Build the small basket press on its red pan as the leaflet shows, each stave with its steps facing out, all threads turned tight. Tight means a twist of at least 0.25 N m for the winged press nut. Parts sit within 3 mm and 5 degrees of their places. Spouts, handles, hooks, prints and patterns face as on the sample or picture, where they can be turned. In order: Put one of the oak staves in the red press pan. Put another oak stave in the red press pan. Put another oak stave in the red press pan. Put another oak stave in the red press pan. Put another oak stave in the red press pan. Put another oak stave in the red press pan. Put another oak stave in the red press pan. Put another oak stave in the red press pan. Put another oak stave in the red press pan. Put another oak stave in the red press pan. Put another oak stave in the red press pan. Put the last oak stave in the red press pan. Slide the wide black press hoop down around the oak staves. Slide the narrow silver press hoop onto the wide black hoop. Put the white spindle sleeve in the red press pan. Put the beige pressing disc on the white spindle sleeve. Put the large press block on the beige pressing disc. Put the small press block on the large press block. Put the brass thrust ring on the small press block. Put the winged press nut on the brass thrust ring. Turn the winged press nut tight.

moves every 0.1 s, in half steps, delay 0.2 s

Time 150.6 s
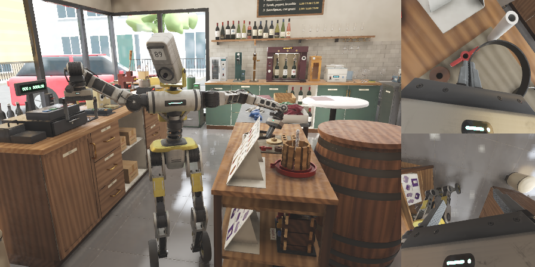C515 R363561561500600500402500478110e341520629 L608628692451582472451500587003e564564714

L564442405500486500500
L560442404500486500500
L557442400500486500500
L552444397500486500500
L545444395500486500500
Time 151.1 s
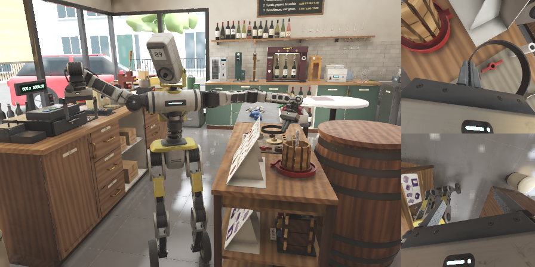C515 R363561561500600500402500478110e341520629 L625612666454582466440500580003e578561698

L539444394500484500500
L535444393500482500500
L528444390500482500500
L519446386500482500500
L509446384500482500500e502474432
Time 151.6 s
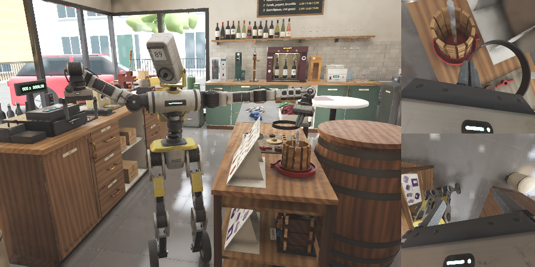C515 R363561561500600500402500478110e341520629 L636596637460582460429500570003e587557674

L503446385500480500500e501472445
L492448385500480500500
L480452386500480500500
L469454388500480500500
L459456390500480500500
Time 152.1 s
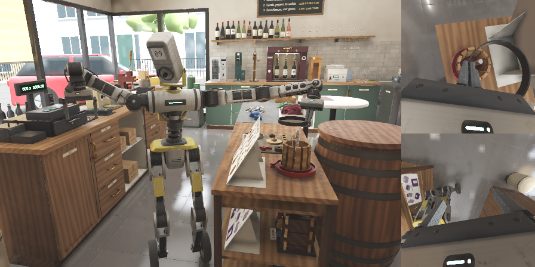C515 R363561561500600500402500478110e341520629 L636582605469583453417500556003e588552657

L449460394500480502500
L440464396498480502500
L429468402498482502500
L422472408500482502500
L415476414500482500500e498490482
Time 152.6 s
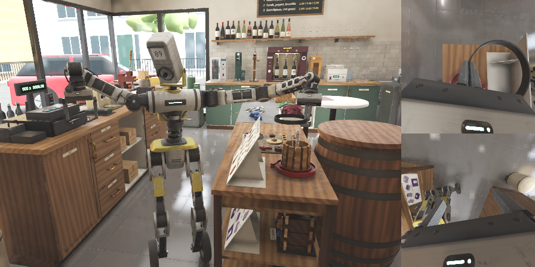C515 R363561561500600500402500478110e341520629 L622571575478583448408501539003e587551653

L408480419500482500500e497486484
L403482426500482502500
L399486429500484502500
L394492434498486502500
L392498441498486502500
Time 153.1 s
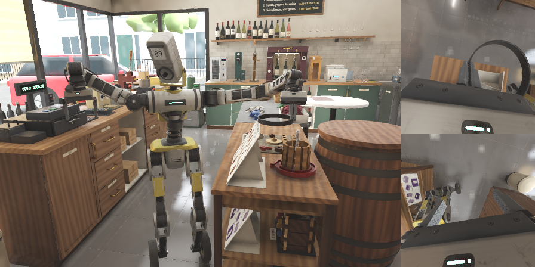C515 R363561561500600500402500478110e341520629 L597566553488583445403501523003e586549648

L389502447500486502500
L388506452500486502500
L396514460500488502500e485488458
L412520469500492502500e484488462
L441524482500496502500
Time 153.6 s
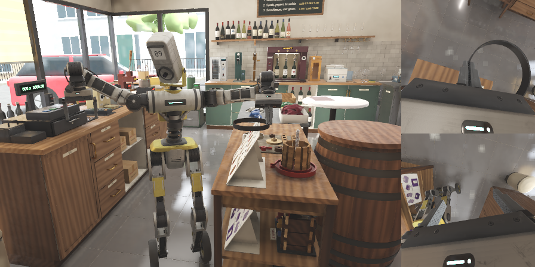C515 R363561561500600500402500478110e341520629 L566567538496583444400501509003e583546637

L465524491498498502500
L485516497
hold
L500498502500500502500
hold
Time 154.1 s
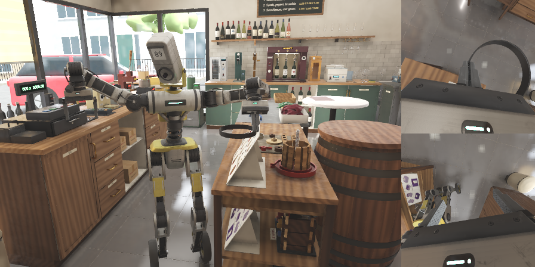C515 R363561561500600500402500478110e341520629 L555572534497582443400501506003e581546631

hold
L500498500
B500500496
B500500485
B500500470
R496500501 L496498499 B500500456
R496500503 B500500444
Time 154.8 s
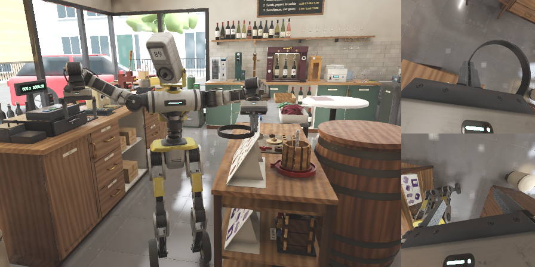C515 R360561564500600500402500481110e341520631 L551572532495582444400500509003e580546629

B500500436
L498498500 B500500431
B500500430
B500500433
B500500440
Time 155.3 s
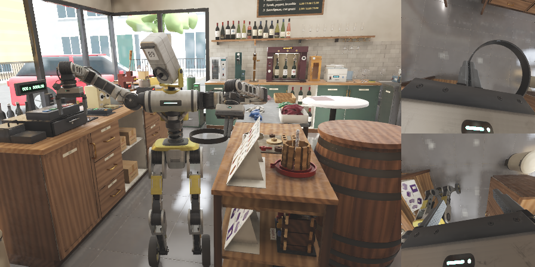C515 R340561589500600500400500504110e337520657 L518572513482583446405500532003e570546602

B500500450
B500500463
L502500502 B500500478
R502500498
L504500501 B505500500
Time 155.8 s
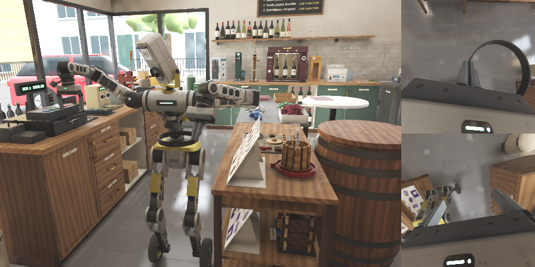C515 R329561613500600500403500523110e339520682 L489572504473583451413501549003e556546580

B514500502
L500500498 B523500502
B531500502
B538500502
B544500502
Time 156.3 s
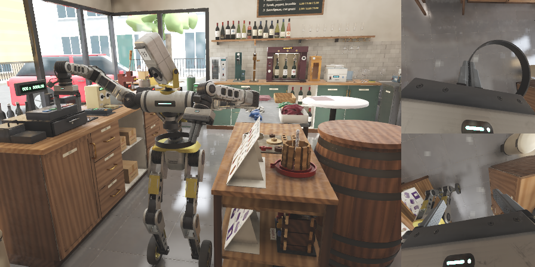C515 R327561606500600500403500523110e338520678 L488572497472582451413500549003e554546574

B551500503
B557500504
B561500504
B564500504
B567501504
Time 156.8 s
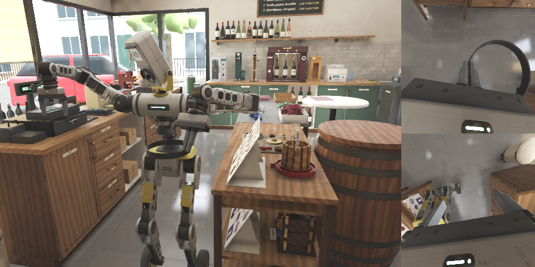C515 R322561578500600500402500522110e332520652 L483572471473582450412500548003e549546550

B569501504
B569500504
B569500505
B567500505
B565500504
